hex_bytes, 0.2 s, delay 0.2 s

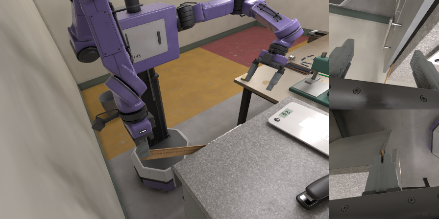R -115 413 316, 0 99 -14, -49 13 86, 2. L 340 446 653, -46 85 -27, 50 0 -86, 93. Camera 1387, -8 64 77, 99 13 0

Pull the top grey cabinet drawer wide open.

80976180F7BF7F072DFFF85081287080592D7FD02F
